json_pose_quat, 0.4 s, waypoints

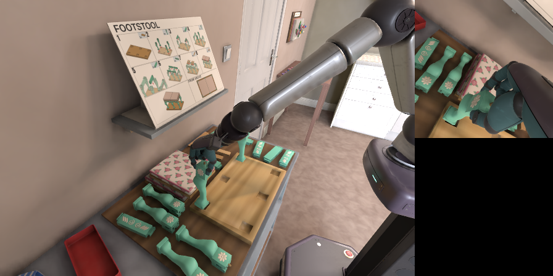R 654 221 219, 2 6 -100, 98 -20 1, 19, tips 18 24 124, 15 70 125, 6 45 63, -10 43 56, -22 41 51. Base. Camera 467 678 659, 29 -78 -55, -93 -36 1
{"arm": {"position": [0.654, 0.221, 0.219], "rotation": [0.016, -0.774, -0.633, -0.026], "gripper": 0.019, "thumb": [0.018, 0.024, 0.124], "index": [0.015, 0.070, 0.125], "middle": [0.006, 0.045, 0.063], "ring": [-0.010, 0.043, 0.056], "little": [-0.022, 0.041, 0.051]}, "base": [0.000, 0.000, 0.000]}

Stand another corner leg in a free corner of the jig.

{"arm": {"position": [0.655, 0.222, 0.216], "rotation": [0.008, -0.765, -0.643, -0.009], "gripper": 0.004, "thumb": [0.019, 0.058, 0.112], "index": [0.020, 0.037, 0.112], "little": [-0.022, 0.041, 0.052]}}
